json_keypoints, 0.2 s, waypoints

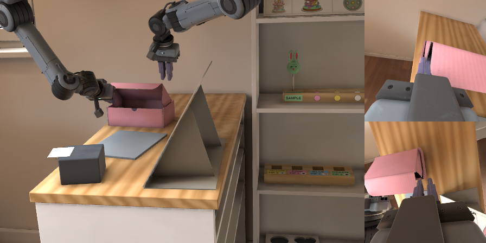R 342 -131 198, 38 8 -92, -1 -100 -9, 14. L 371 101 101, 88 -2 -47, 1 -100 5, 1. Base. Camera -1338 -641 534, 93 25 -28, 25 -97 -5
{"right": {"points": [296.2, -140.9, 308.3, 341.8, -114.0, 199.3, 341.6, -147.6, 196.1]}, "left": {"points": [265.5, 103.0, 157.8, 371.2, 90.7, 101.6, 371.1, 111.5, 100.5]}, "base": [0.0, 0.0, 0.000]}

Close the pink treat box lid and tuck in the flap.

{"right": {"points": [304.2, -141.3, 307.7, 348.3, -112.4, 198.6, 348.4, -146.0, 195.0]}, "left": {"points": [265.4, 102.9, 157.8, 371.3, 90.9, 101.7, 371.1, 110.9, 100.6]}}
